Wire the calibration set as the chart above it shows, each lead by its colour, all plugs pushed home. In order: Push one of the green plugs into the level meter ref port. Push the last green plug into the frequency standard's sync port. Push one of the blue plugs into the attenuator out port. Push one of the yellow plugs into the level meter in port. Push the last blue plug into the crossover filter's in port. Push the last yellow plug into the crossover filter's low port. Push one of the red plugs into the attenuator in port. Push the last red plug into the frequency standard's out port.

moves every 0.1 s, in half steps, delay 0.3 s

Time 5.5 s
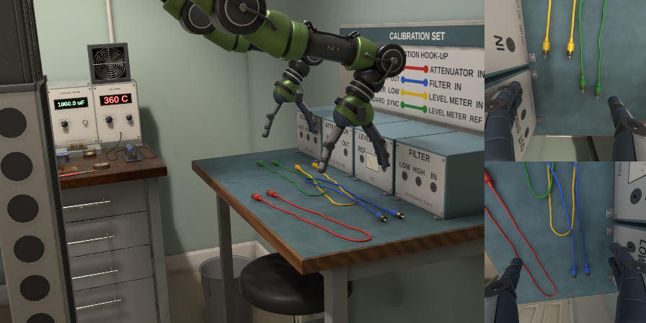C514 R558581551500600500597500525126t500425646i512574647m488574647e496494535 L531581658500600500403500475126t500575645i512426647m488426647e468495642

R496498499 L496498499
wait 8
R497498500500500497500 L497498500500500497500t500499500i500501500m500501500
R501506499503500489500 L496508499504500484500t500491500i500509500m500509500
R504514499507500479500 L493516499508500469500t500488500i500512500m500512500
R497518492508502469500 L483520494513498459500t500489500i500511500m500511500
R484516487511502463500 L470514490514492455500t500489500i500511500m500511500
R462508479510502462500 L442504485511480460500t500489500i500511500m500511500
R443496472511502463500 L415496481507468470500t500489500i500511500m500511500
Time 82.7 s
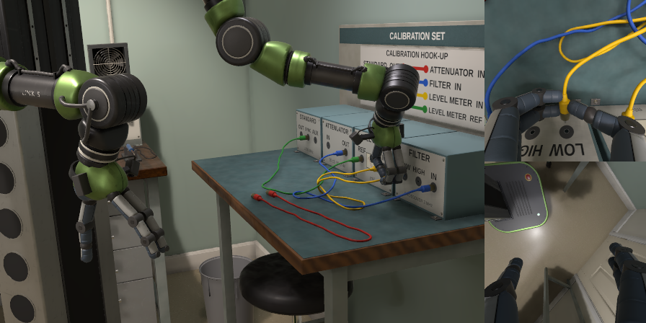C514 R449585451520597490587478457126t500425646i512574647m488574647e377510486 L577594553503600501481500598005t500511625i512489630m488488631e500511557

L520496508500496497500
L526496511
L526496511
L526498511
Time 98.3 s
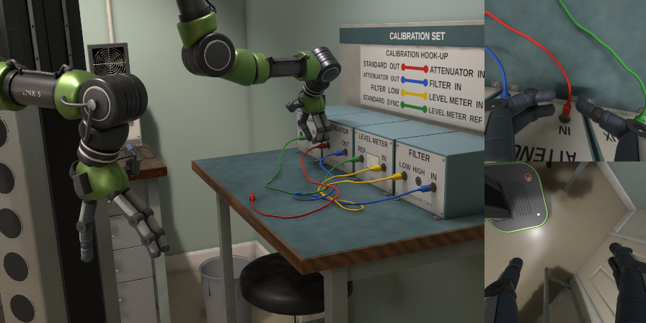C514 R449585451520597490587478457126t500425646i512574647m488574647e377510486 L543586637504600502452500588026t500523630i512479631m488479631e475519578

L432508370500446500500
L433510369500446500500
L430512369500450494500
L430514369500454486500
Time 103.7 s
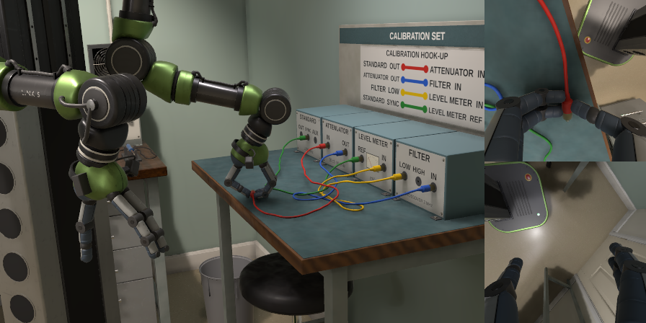C514 R449585451520597490587478457126t500425646i512574647m488574647e377510486 L503603575507600505401507516006t500515626i512492629m488492630e435518568

L542452640501536507500
L532464647500536506500
L522474651500536503500
L515482653500538500500
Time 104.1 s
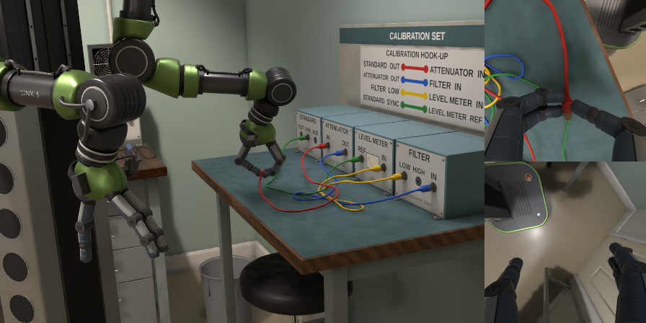C514 R449585450520597490587478457126t500425646i512574647m488574647e377510486 L512593594509600502408508537006t500515626i512492629m488492630e441520564

L511486654501538499500
L509488656501538499500
L509488656500538497500
L509490656500538497500
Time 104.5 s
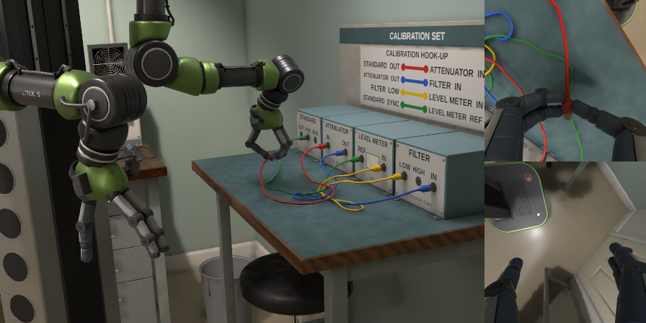C514 R449585451520597490587478457126t500425646i512574647m488574647e377510486 L515590613509600500415508552006t500515626i512492629m488492630e451521564

L509490656500540497500
L511490657500540497500
L511490657500538497500
L509490656500538497500
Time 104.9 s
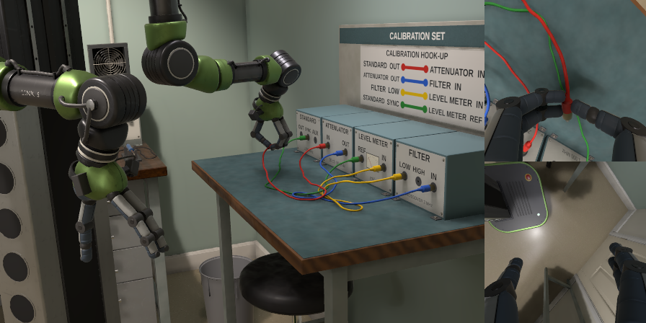C514 R449585451520597490587478457126t500425646i512574647m488574647e377510486 L518589639510599496429510570006t500515626i512492629m488492630e461521571

L511490654500538497500
L515494647499540499500
L522500637499540499500
L533512614499538499500
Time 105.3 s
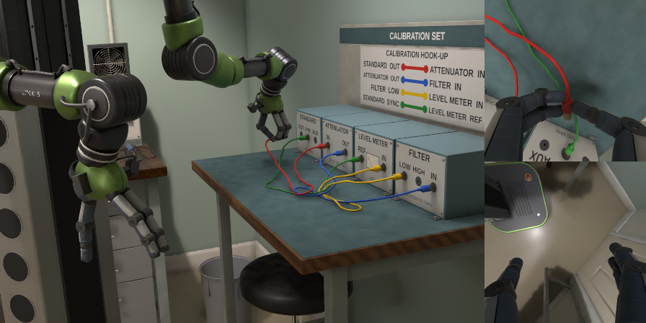C514 R449585451520597490587478457126t500425646i512574647m488574647e377510486 L520588660510599493443511581006t500515626i512492629m488492630e471519585

L543524590499538499500
L548530565499534499500
L547532546500530497500
L534522528
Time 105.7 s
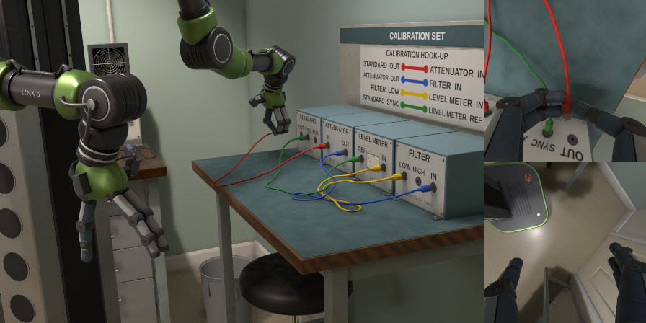C514 R449585451520597490587478457126t500425646i512574647m488574647e377510486 L524589680509599490461513591006t500515626i512492629m488492630e480513601

L520512514
L507504504501504499500
hold
hold
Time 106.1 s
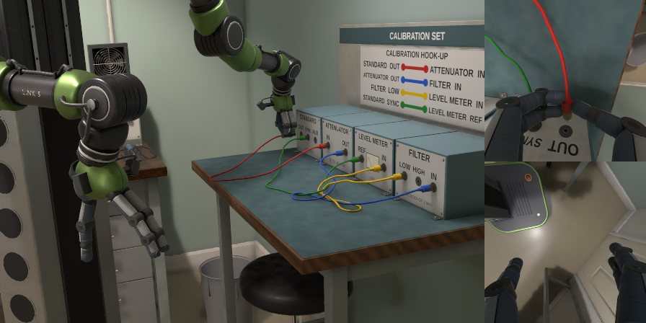C514 R449585451520597490587478457126t500425646i512574647m488574647e377510486 L531594688508599487475514596006t500515626i512492629m488492630e486507610

hold
hold
hold
L499496499
